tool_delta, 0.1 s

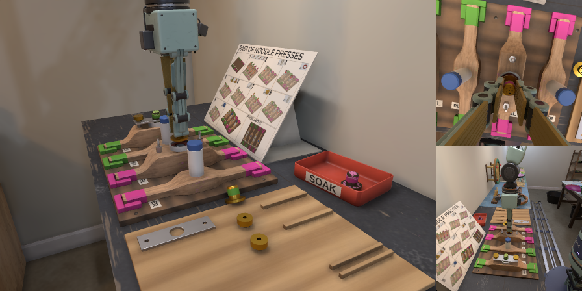R -100 218 687, 0 100 0, 43 0 -90, 22. Camera 329, -1 37 93, 100 3 0

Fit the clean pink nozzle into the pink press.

R500500504500500500492
